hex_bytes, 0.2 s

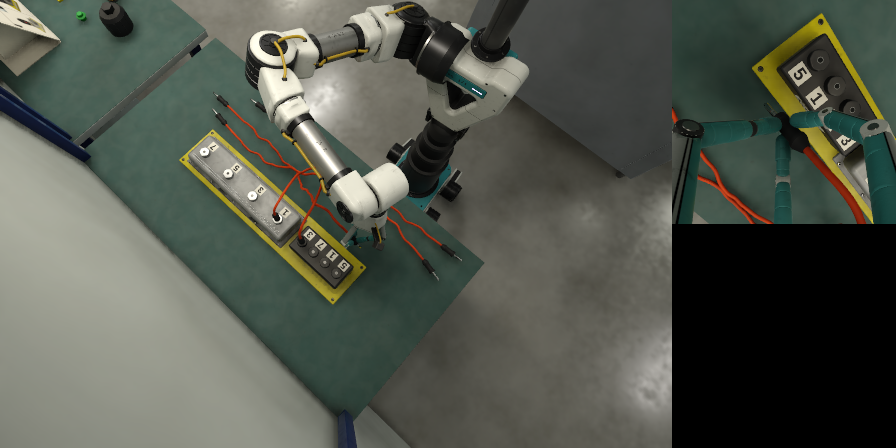R 49 988 210, -15 98 -15, -94 -9 33, 11, tips 0 -9 196, 13 6 198, -11 5 198. Camera 1141, 0 97 25, 100 0 0

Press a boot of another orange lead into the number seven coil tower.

84F95C7EE66E7B074BEB9800800800800800800800800800
